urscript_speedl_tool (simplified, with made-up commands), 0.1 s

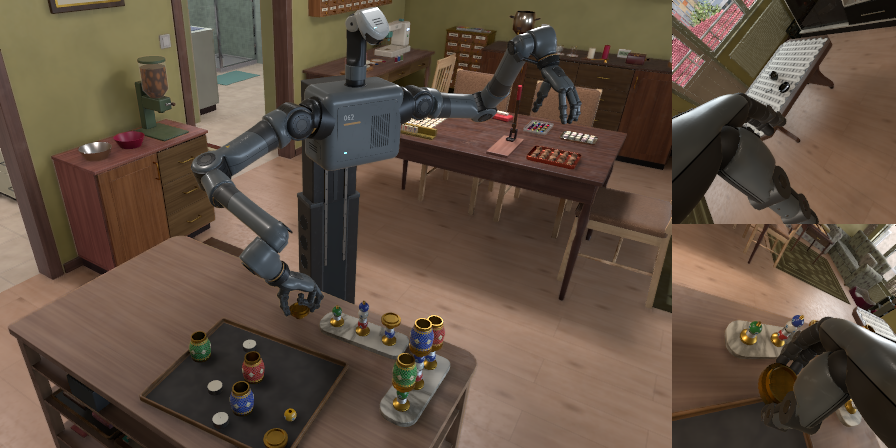R -82 862 1093, 0 100 1, 91 0 42, 47, tips 17 15 124, 26 78 125, 6 79 125, -14 43 56. L 652 465 1534, 0 100 0, -49 0 87, 96, tips 17 13 122, 29 -106 123, 6 -107 125, -18 -107 121. Camera 1020, 1 49 87, 100 -2 0

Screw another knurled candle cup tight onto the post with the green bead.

right: speedl(in_tool([0.014, 0.069, -0.011, 0.00, 0.01, -0.67]), a=5)
right: rq_move(169)
right: set_thumb([0.000, 0.000, 0.000])
right: set_index([0.000, 0.000, 0.000])
right: set_middle([0.000, 0.000, 0.000])
right: set_ring([0.000, 0.000, 0.000])
left: speedl(in_tool([-0.001, 0.001, 0.000, 0.00, 0.00, 0.00]), a=5)
left: rq_move(0)
left: set_thumb([0.000, 0.000, 0.000])
left: set_index([0.000, 0.000, 0.000])
left: set_middle([0.000, 0.000, 0.000])
left: set_ring([0.000, 0.000, 0.000])
